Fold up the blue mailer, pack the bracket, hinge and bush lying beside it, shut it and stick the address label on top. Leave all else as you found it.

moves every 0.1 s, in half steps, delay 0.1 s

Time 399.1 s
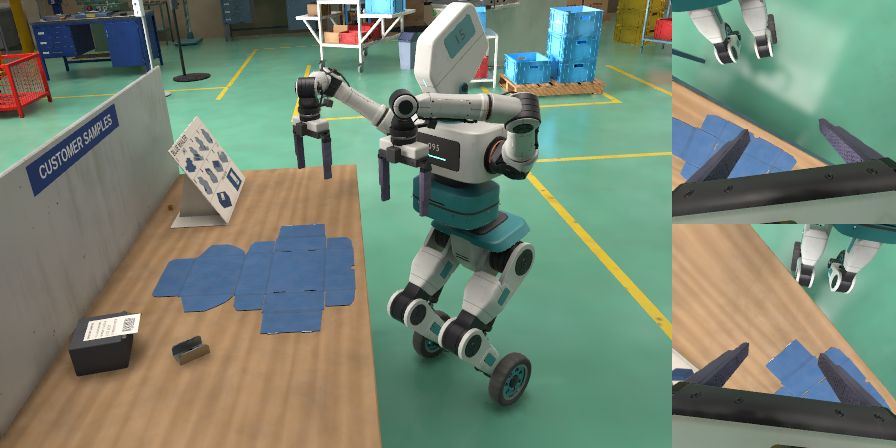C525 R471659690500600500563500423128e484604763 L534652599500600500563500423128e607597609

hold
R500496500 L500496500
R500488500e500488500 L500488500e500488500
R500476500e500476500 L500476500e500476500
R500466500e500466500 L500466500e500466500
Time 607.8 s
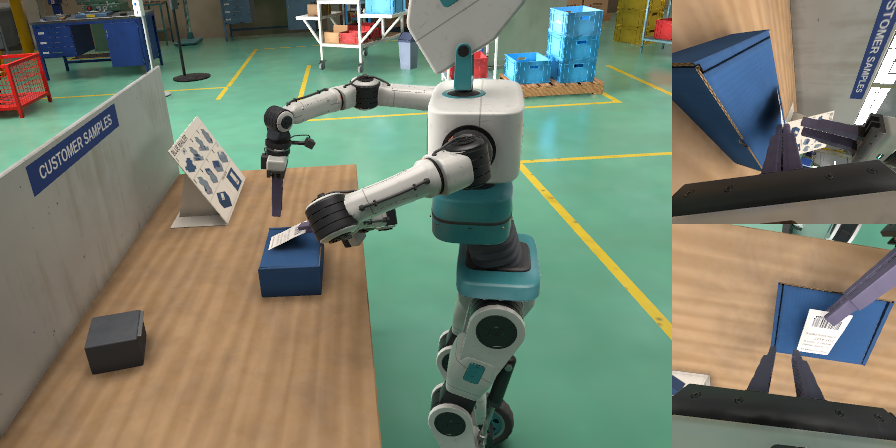C525 R447664625487599500500500400029e513594674 L465669611420532551463407500000e490618514

R487544439499500512500 L514528501
R491558465499500510500 L516526501
R495552488499500508500 L508516501
R496538498500500506500
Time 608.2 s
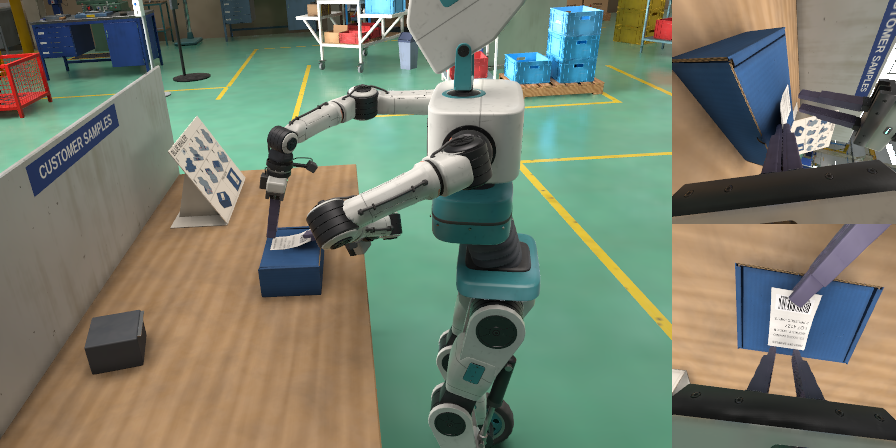C525 R444674611478598501499500400029e511600664 L468675611420532550463407500000e490622516

R498518502
hold
hold
L500500500500500500514
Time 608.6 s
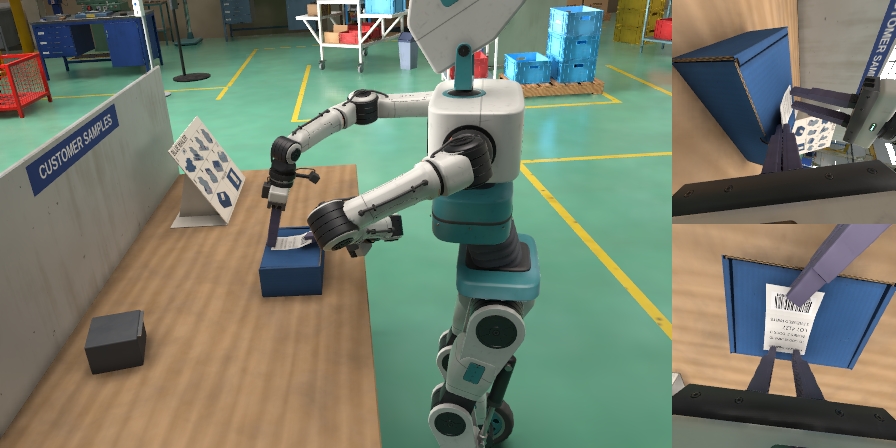C525 R444678611476597500499500400029e511602664 L469676611420532551463407500000e490622516

hold
hold
hold
hold
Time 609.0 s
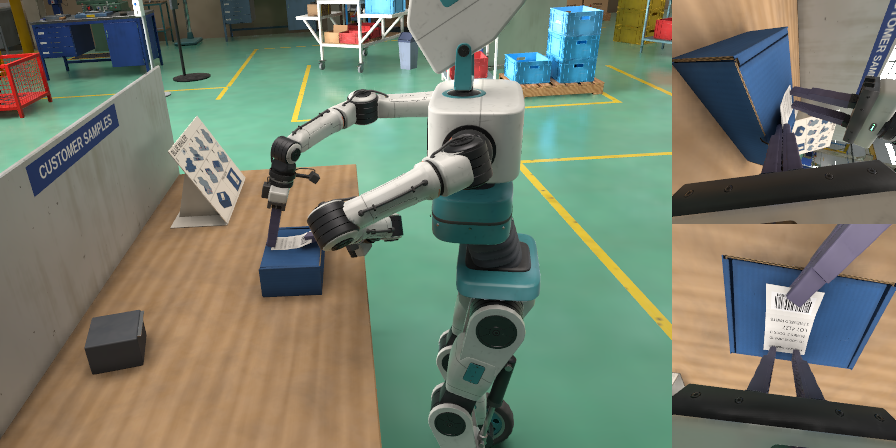C525 R444678610476597500499500400029e511602664 L468676611420532550463407500008e490623517

hold
L516502499
L538498497
L556498499500504498486
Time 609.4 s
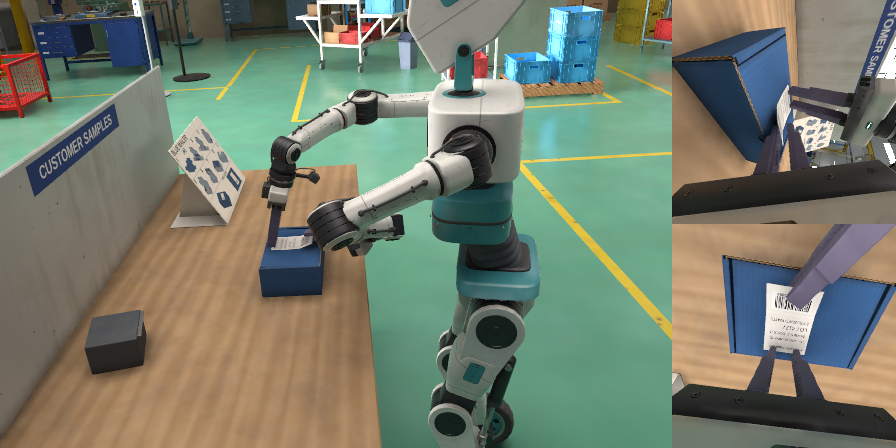C525 R444678610476597500499500400029e511602664 L470675611420532550463407500014e490623517

L560502501504510498500e513528491
L548518500506512498500e524538474
L530542498504510498500e531544468
R510506501500500496500 L506544498502506500500e526534476
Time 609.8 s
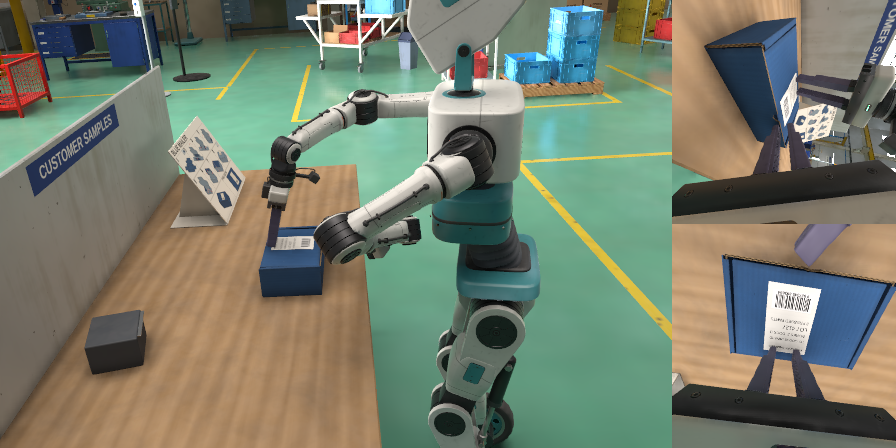C525 R444678610476597500499500400029e511602664 L482678610423531556462407500011e493629515

R530508500501500492500 L490536501
R548508500499500488500 L486520501
R556510501499500484500e503494516 L490510499
R556508501499500484500
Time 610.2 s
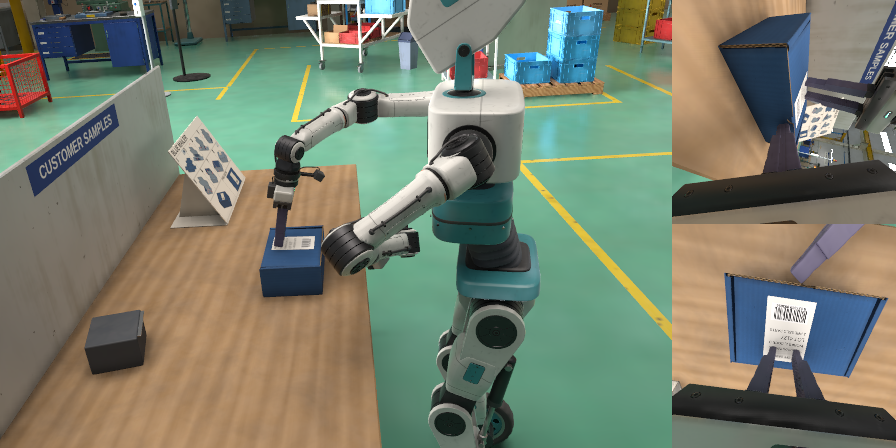C525 R450679611481598500499500400029e511602666 L481683611424530558463407500000e497634512

R556508499501500484500
R556508499501500486500
R556508501499500484500
R556508501499498484500
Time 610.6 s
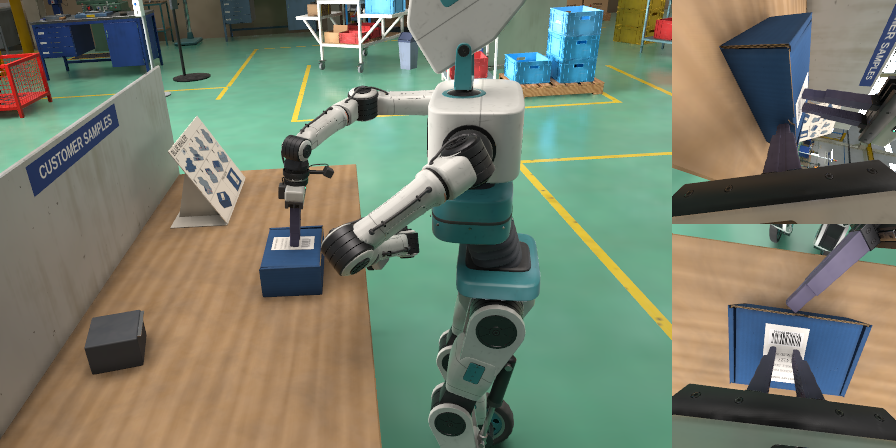C525 R461679611491600500499500400029e512601669 L481684610425530558463407500000e497634511

R556508499499498484500
R544508500499500488500
R524506500
hold
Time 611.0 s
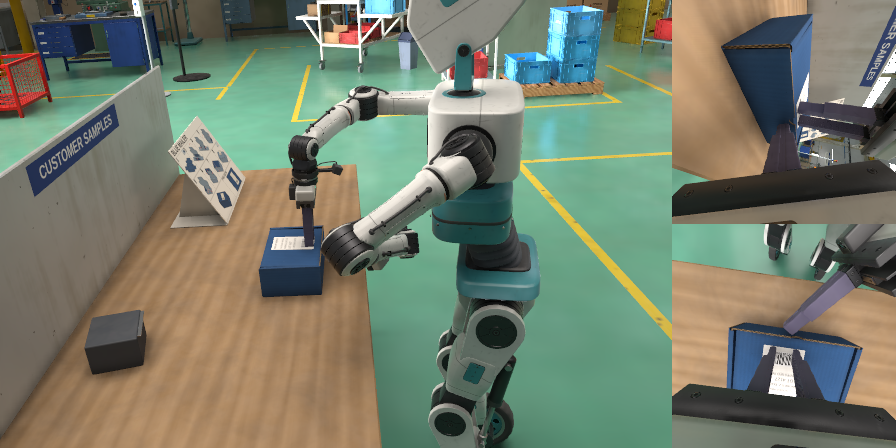C525 R470680610498600500500500400029e512601673 L481684610425531558462407500000e497634511

hold
R504506500500500496500
hold
hold
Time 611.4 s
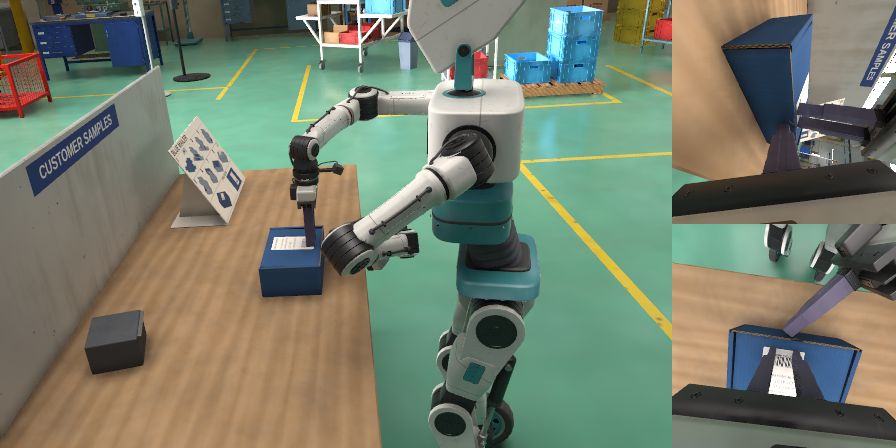C525 R471680610499600500500500400029e512601673 L481684610425531558462407500000e497634511

R500464502
R498424506500500498540e504454504 L498500500500502500500
R492408525 L514496501500512500500e508492475
R492420550 L528494500500522500500e520488453
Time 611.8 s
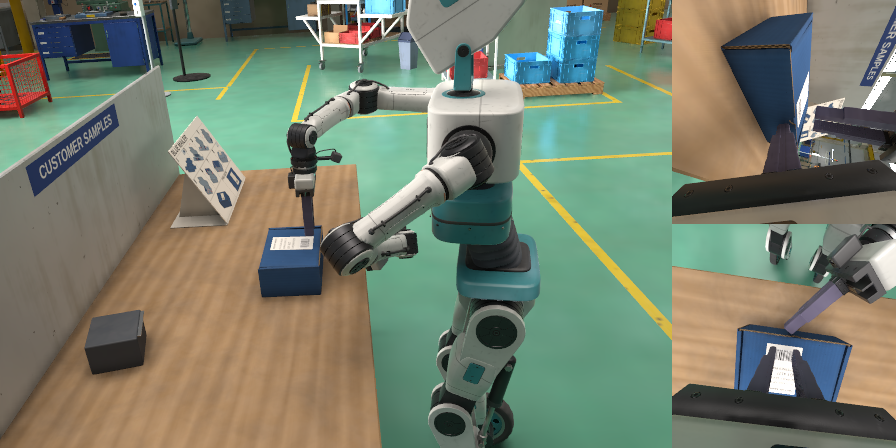C525 R470669611499600500500500400029e512597673 L481684610426531559463407501000e497634511

R490440571 L532492501500526500500e527484442
R491458588 L532490501500528500540e529480440
R490468594 L532484501500528500540e531478442
R490470594 L530482500500528500540e530474446
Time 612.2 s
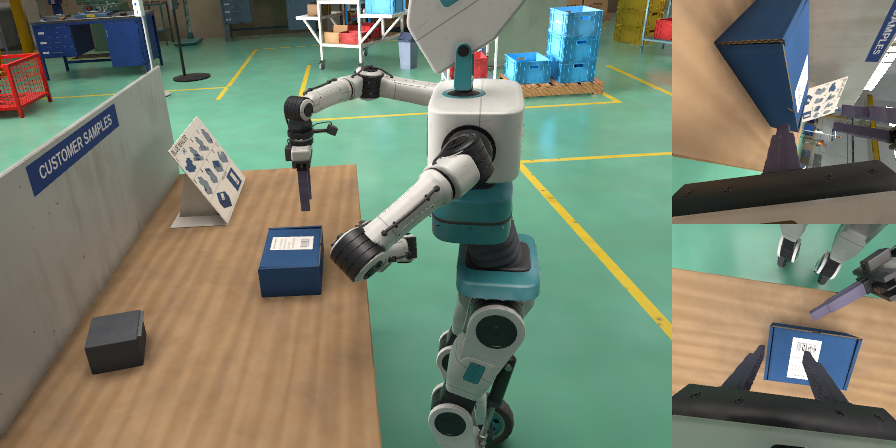C525 R468657628499600500500500400069e516589684 L488682610439531573463407509000e502630500

R490470594 L530482500502528500540
R493472588 L528482500502528500540
R496482554 L528482500500528500524
L526482500500526500500
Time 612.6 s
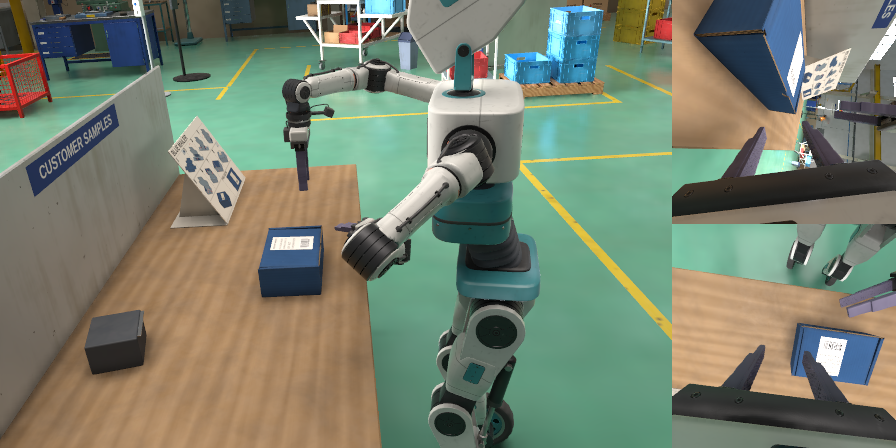C525 R466651648499600500499500400069e522587697 L494678610455530584466407516070e508624490

L516490499500516500500
hold
L502500500
L500500500
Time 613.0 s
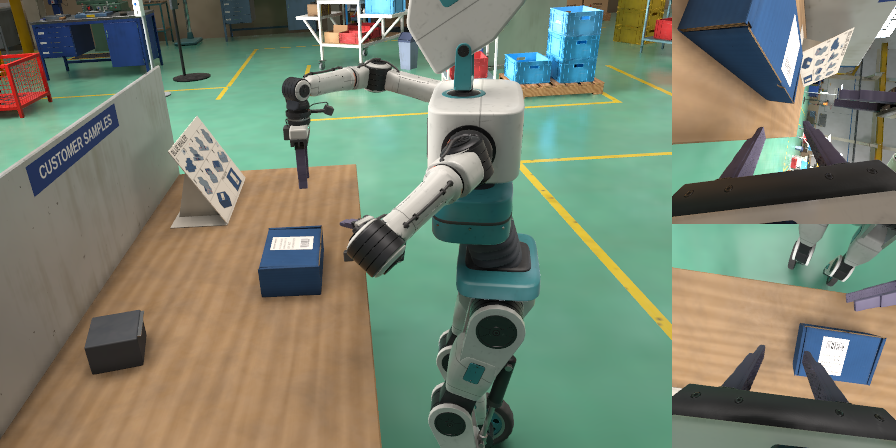C525 R466650648500600500500500400069e523587698 L497676610464531588468407519070e510620486

hold
hold
hold
hold
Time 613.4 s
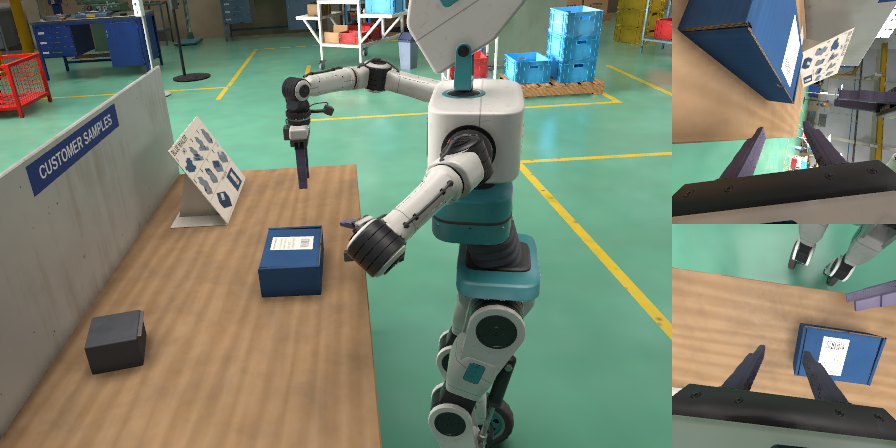C525 R466650648500600500500500400069e523587698 L497676610464531588468407519070e510620486

hold
hold
hold
hold
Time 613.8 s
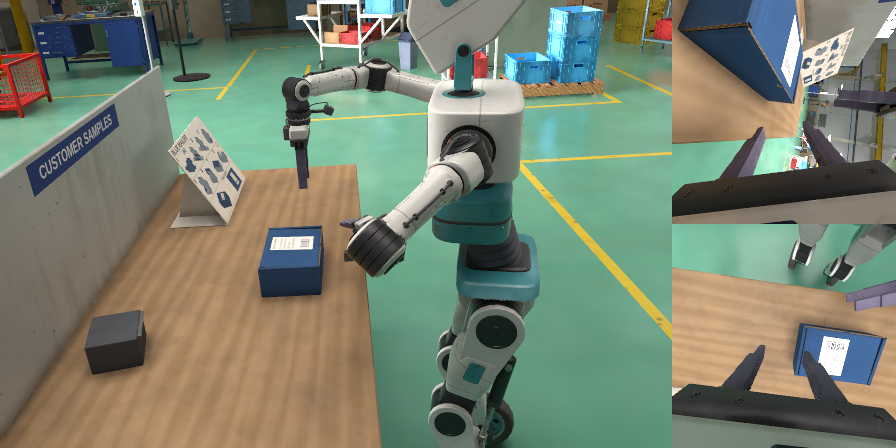C525 R466650648500600500500500400069e523587698 L497676610464531588468407519070e510620486

done
